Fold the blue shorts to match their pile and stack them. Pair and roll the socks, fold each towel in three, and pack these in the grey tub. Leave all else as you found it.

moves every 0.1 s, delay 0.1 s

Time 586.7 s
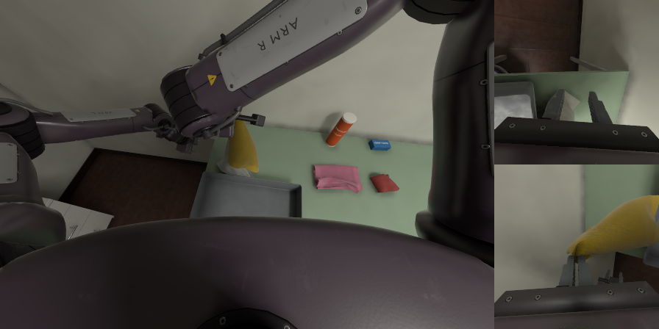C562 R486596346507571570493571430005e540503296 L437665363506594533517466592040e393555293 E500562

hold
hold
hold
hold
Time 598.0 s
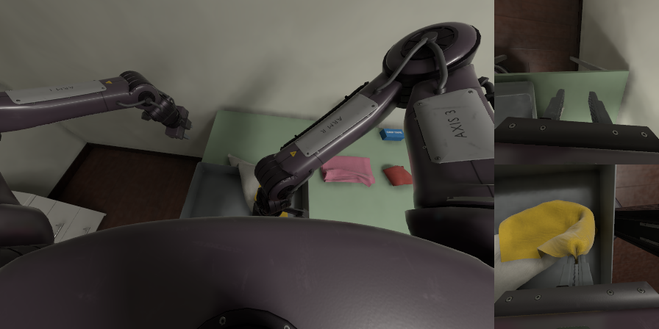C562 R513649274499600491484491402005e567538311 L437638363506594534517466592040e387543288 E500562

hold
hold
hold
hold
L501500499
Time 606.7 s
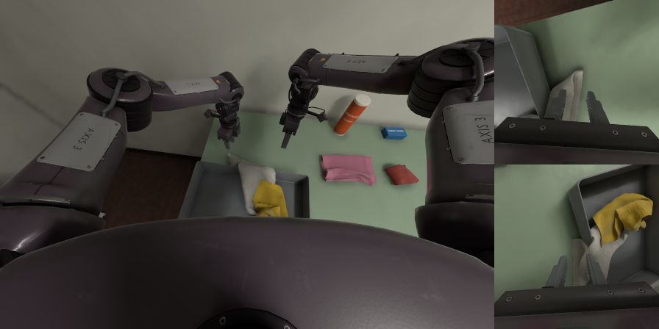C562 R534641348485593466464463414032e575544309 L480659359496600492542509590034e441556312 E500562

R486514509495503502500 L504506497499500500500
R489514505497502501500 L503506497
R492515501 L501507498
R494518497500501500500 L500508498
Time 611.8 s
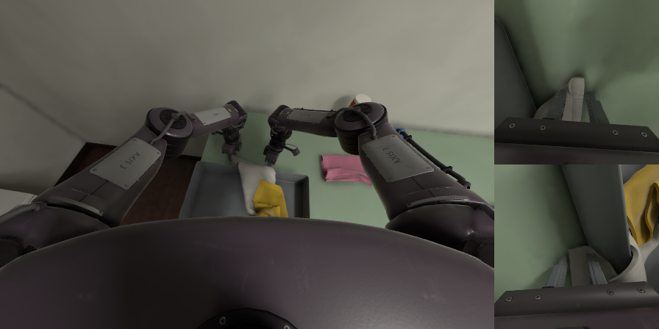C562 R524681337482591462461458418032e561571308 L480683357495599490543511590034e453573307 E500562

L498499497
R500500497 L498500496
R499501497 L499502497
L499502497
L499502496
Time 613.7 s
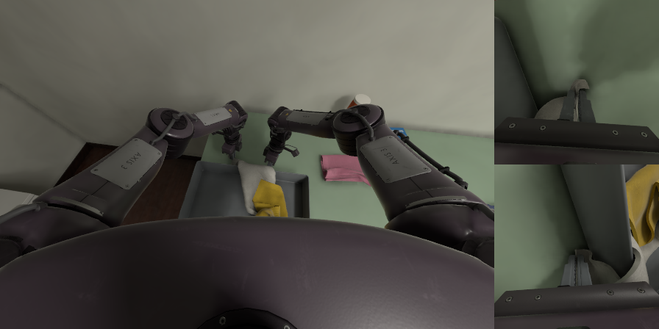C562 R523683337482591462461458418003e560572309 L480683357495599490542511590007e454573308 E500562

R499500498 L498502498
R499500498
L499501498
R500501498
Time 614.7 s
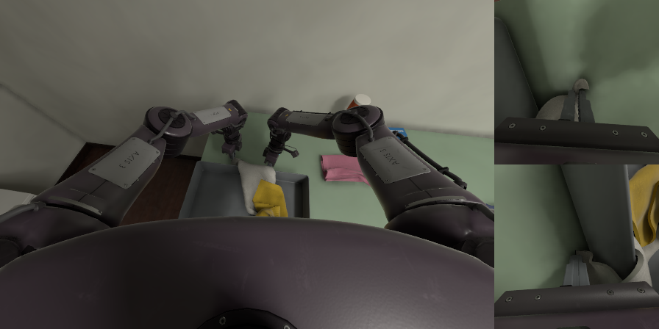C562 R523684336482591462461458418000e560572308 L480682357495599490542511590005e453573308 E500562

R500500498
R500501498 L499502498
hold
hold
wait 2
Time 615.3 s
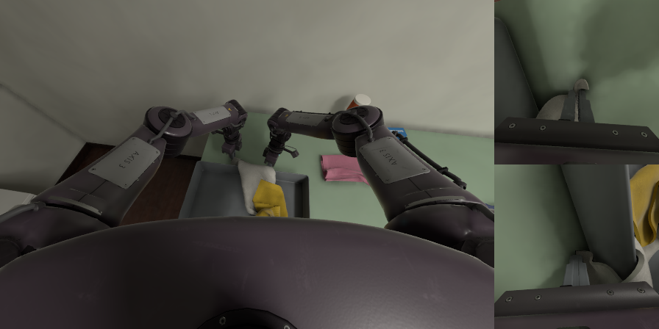C562 R523684336482591462461458418000e560572308 L480682357495599490542511590005e453573308 E500562

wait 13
R500501499501500500500
R501501501503500499500
R502501505505500498500
R503501508506500497500
R503501510507500496500
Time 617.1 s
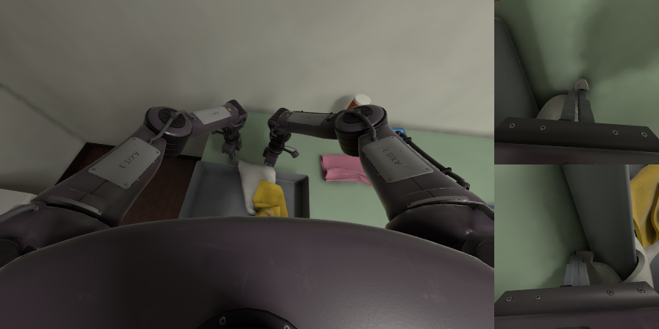C562 R524684338484593466461462416000e562571309 L480682357495599490542511590005e453573308 E500562

R503502510508500496500
R503502510508500496500
R504502510508500496500
R504502510508500496500
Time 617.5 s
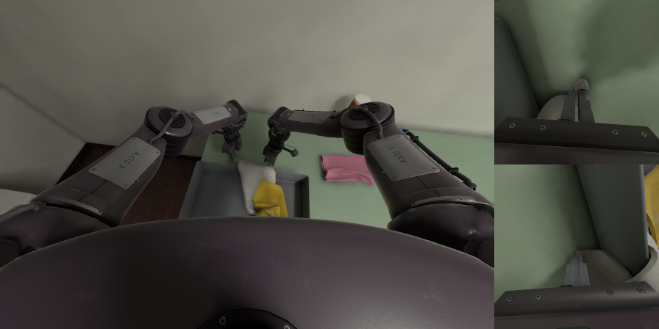C562 R525684343489596476459474413000e564570309 L480682357495599490542511590005e453573308 E500562

R504502510508500496500
R503502509508500497500
R503502508506500497500
R502502505504500498500
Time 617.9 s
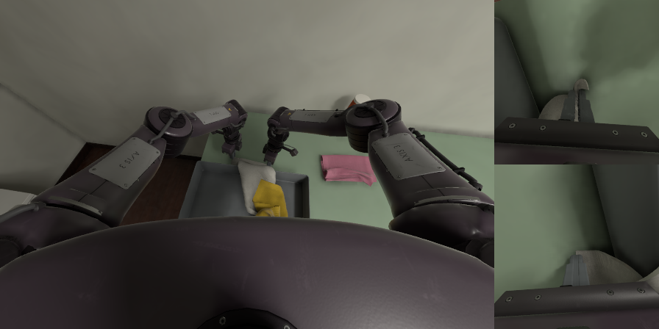C562 R526684347493599487458485410000e566568309 L480682357495599490542511590005e453573308 E500562

hold
hold
hold
R501499499
R501496499501501499500
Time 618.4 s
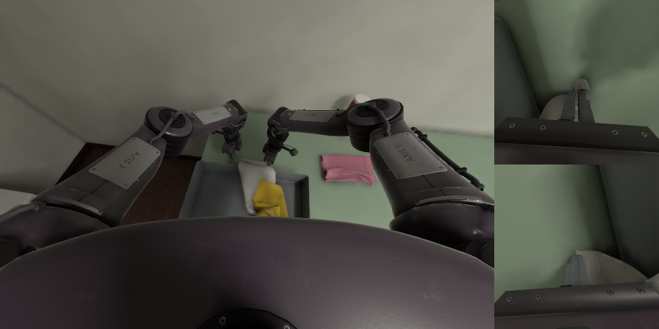C562 R526684348494599489458488410000e567568309 L480682357495599490542511590005e453573308 E500562

R500492499502501498500
R500488499
R500489499502500499500
R500493499
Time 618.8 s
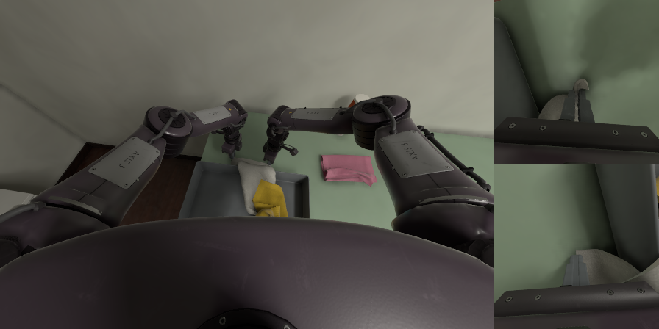C562 R527680347496600491457490410000e569565309 L480682357495599490542511590005e453572308 E500562

R499496499
hold
hold
L499499498
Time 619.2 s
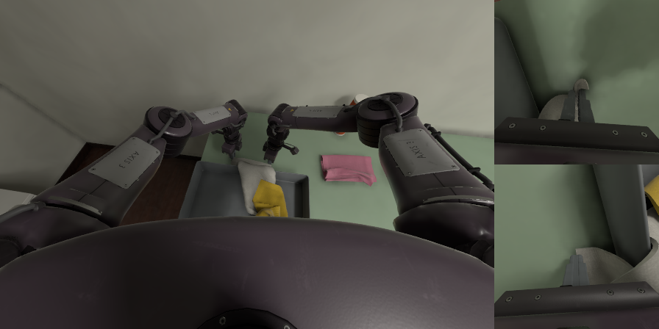C562 R526679347497600492458491410000e570565309 L480682357495599490542511590005e453572308 E500562

hold
hold
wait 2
R499499498500500500538
R498499497
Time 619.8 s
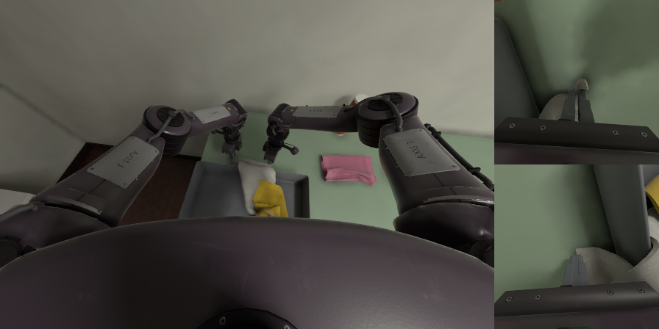C562 R526679347497600492458491410000e570565309 L480682357495599490542511590005e452572308 E500562

R497499496
R496499495
R495499494
R496499494
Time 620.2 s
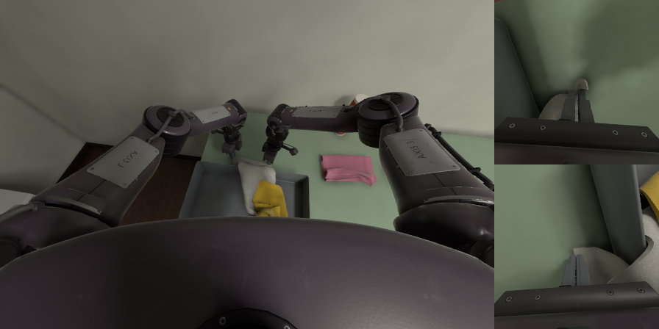C562 R525679346497600492458491410015e570565309 L480682357495599490542511590005e452572308 E500562

R497500495
R498500497
hold
hold
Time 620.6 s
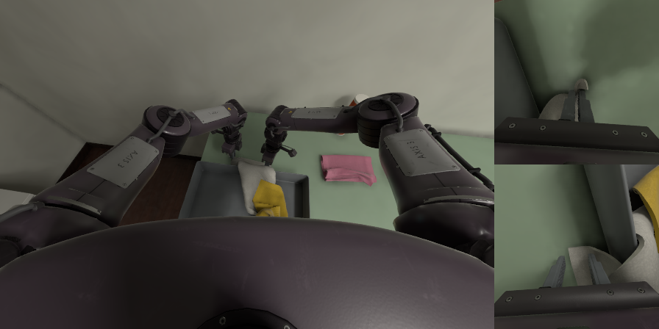C562 R524679345497600492458491410038e570565309 L480682357495599490542511590005e452572308 E500562

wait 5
R500502499501499500500
R500504499501498500500
R499506498501497500500
R498507498501496500500
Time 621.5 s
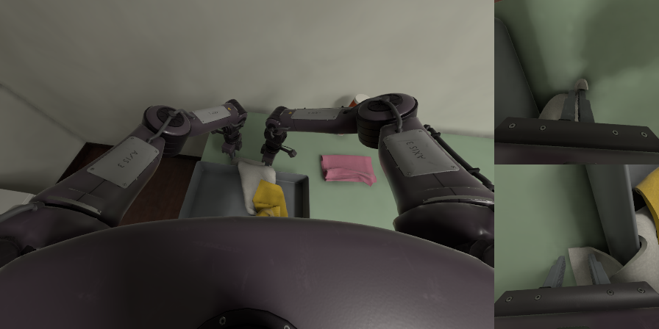C562 R524680345497600493459492409038e569566309 L480682357495599490542511590005e452572308 E500562

R499506498501496500500
R499504498501497500500
hold
R500500499
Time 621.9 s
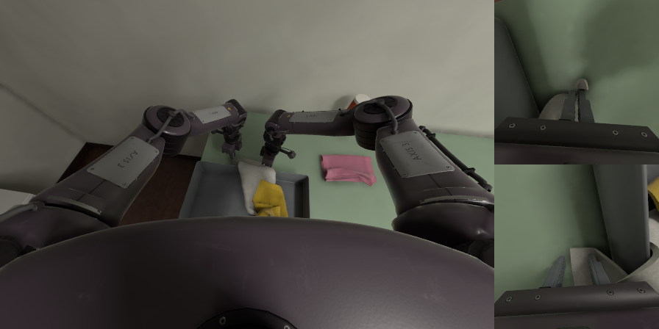C562 R524683344497600494464493407038e569567309 L480682357495599490542511590005e453572308 E500562

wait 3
R500500499
R499501499
R499501499
hold
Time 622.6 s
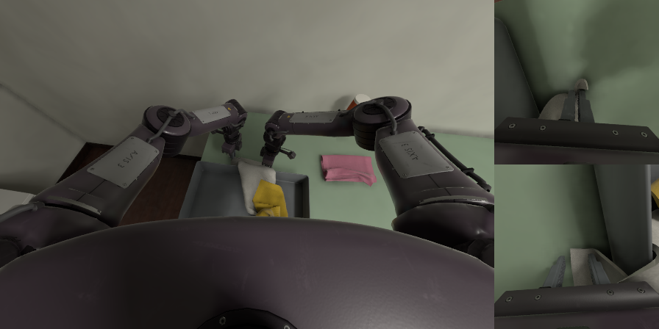C562 R523683344497600494464493407038e568567309 L480682357495599490542511590005e453572308 E500562

R500501499
hold
hold
hold
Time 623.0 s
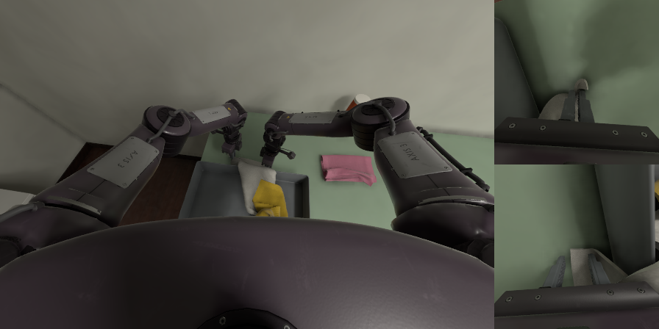C562 R524684344497600494464493407038e568567309 L480682357495599490542511590005e453572308 E500562

hold
hold
R500500498500500500462
hold
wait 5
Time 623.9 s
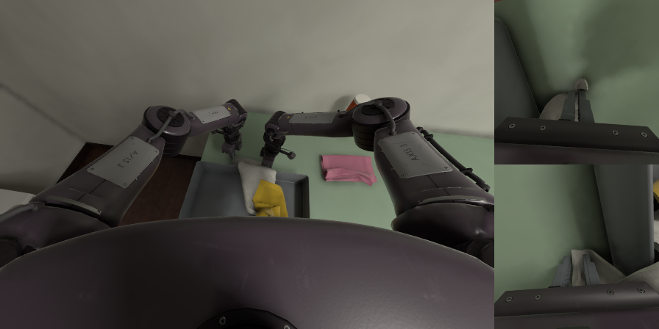C562 R523684344497600493464493407006e568567309 L480682357495599490542511590005e453572308 E500562

R500501500
hold
R500502499
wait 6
R501501499
hold
R500502499
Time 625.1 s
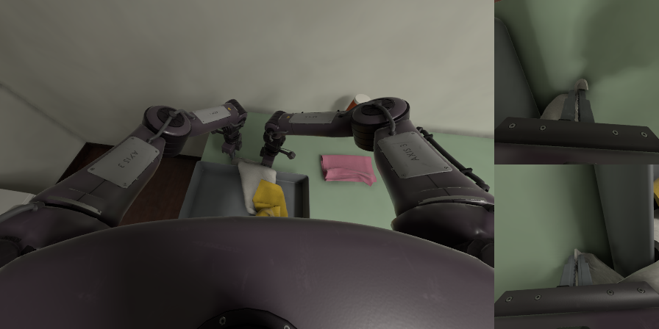C562 R523684344497600494464493407004e568567309 L480682357495599490542511590005e453572308 E500562

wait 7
R501500499 L499498498
R501494499e496495500 L499493498e506496498
R500486499e496487500 L499486498e506488497
R499478498e496481500 L499478497e504482499
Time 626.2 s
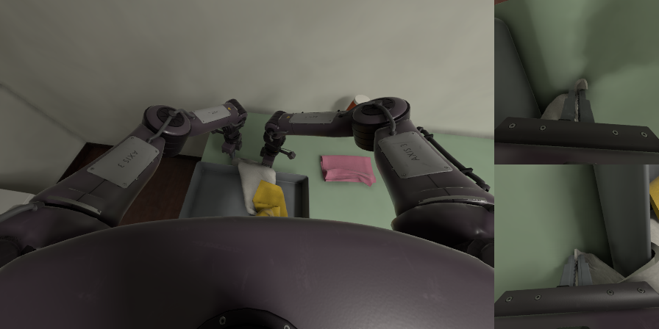C562 R524684344497600494464493407004e568567308 L480682357495599490542511590004e453572307 E500562

R500473497e499478501 L499472495e500478500
R500472499e498477501 L498471496e501477500
R500476499e496479501 L498475497e505479499
R500478499e496480500 L498477498e507481498
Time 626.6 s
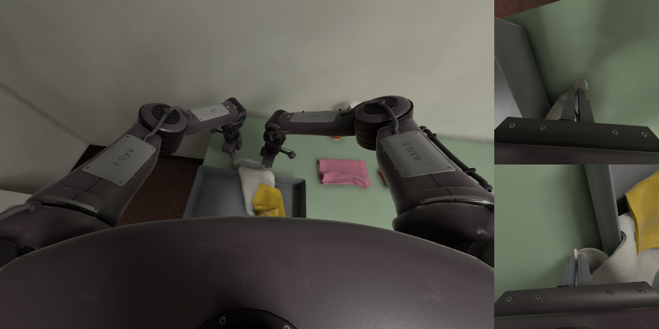C562 R524682344497600494464493407004e569566308 L480680357495599490542511590004e451571309 E500562

R500478499e496481500 L499478498e507482498
R500478499e496481500 L499478497e506482498
R500478498e496480500 L499478497e506481498
R500481498e495482500 L498480497e508483497
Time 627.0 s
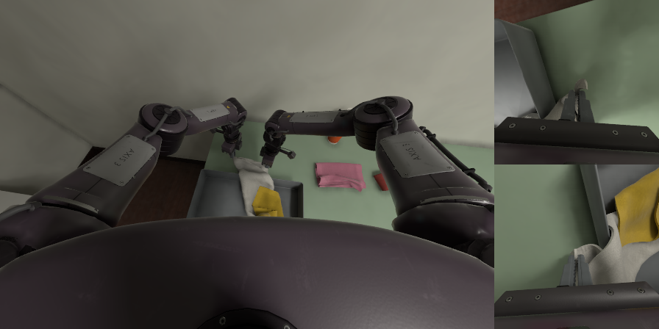C562 R523683344497600494464493407004e569567308 L480681357495599490542511590004e451571308 E500562

R500486499e493486500 L499485497e512489495
Le511497496
hold
hold
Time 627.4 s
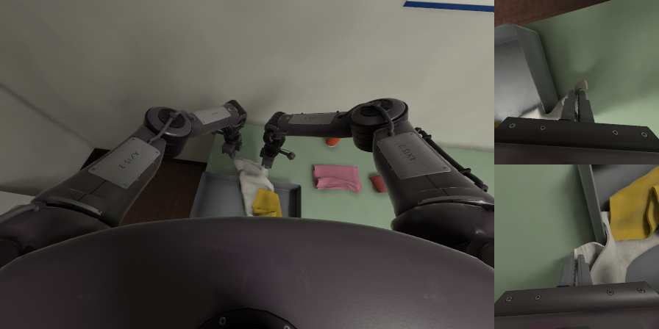C562 R523685344497600494464493407004e568568308 L480683357495599490543511590004e453573308 E500562

hold
hold
hold
R499492498501499499500 L496492495501498500500
R497484498502499499500 L494486495503497499500
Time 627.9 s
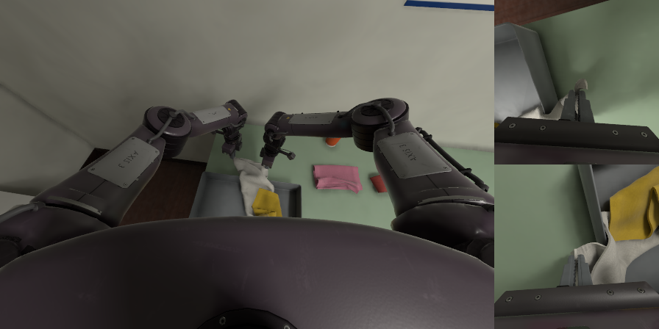C562 R523684344497600494464493407004e569567308 L480682357495599490542511590004e450571308 E500562

R495477497503498498500 L491479495504496498500
R494472496504497498500 L489475494505495498500
R493470496505497498500 L489472494505494498500
R494471496504497498500 L490472494505494498500
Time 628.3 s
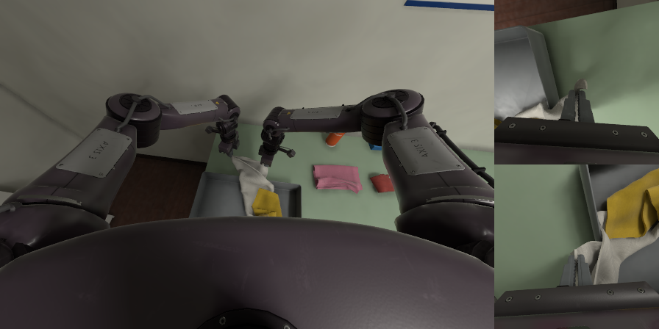C562 R521674343499600499467499405004e573560309 L477673355498600497536503593004e432563310 E500562

R495472496504497498500 L490473494505495498500
R495471496504497498500e501483502 L490473494505495499500
R494471496504497498500e499481502 L489473494504495499500
R494472495503497498500e497482502 L489473494504496499500
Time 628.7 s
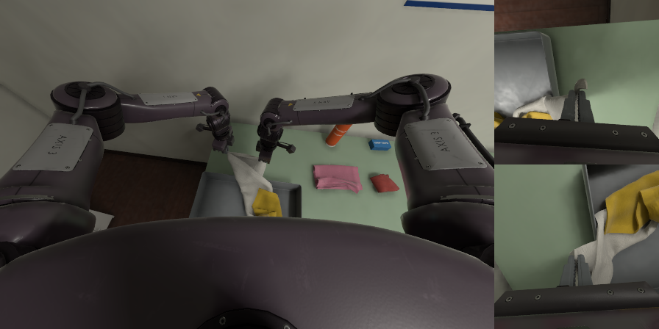C562 R518661342502600506472506404004e574552309 L473661353502600505529495596004e418556308 E500562

R493472495503498498500 L489473494504497499500
R493472495504498499500 L488474494504497500500
R493473494504497499500 L488474493504497500500e481485492
R493473494504497498500 L489474492504497500500e482484492
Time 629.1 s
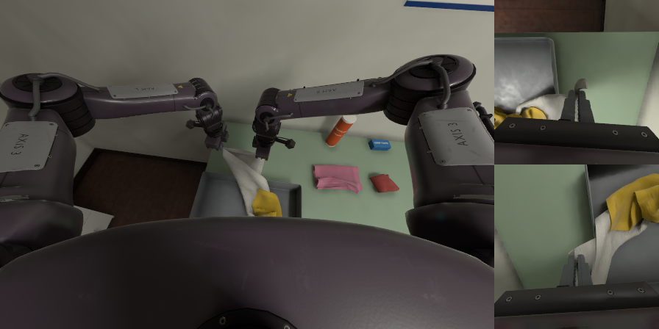C562 R515649340503599511475512404004e575546309 L469650351504599511525489596004e408550305 E500562

R492473494504498498500 L488473493504497500500
R491473493503498499500 L487473493504497500500
R490473493503498499500 L487473492504497500500
R491473493504498498500e492483500 L487474491504497501500
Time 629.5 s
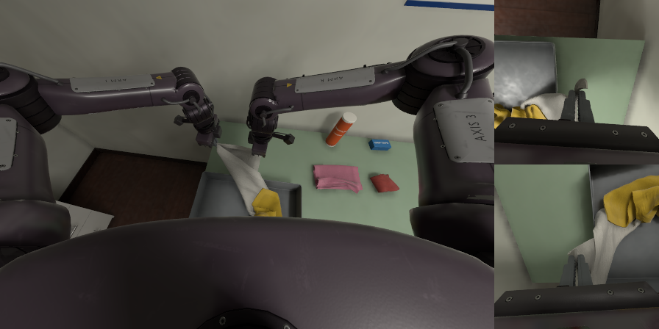C562 R511637338503598517479517404004e573539309 L464637348505598517521482596004e400544300 E500562

R491473492504497498500e488475499 L488474491504497501500
R491474492503498499500e488474498 L488474491503498500500
R491474492503498499500e490476497 L489473491502498500500
R492474492e489471494 L489473491502498501500
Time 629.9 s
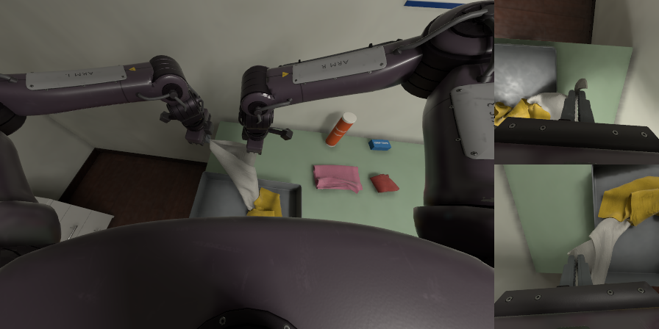C562 R506626336504597523483523404004e569529309 L460626344505597523517477596004e393540294 E500562

R492473491502499500500e487465491 L490473491502498501500e491487489
R493473491e489470491 L491474490e493480488
R493473490e491476491 L491473490e495474488
R494473490500500499500e491475489 L492473490e496472487
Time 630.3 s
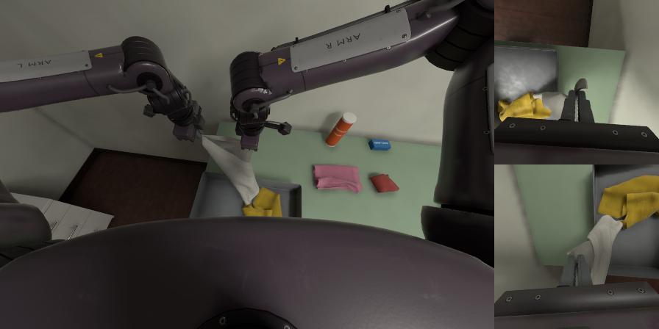C562 R502615333504597525484526405004e565516305 L456615340505597525516474595004e389532288 E500562

R495473490e493477489 L493473489e497472486
R495473489e496483491 L493473489e497474485
R495473488e497483490 L493472489e497478485
R495474488e495478486 L494473489500499501500e498480485
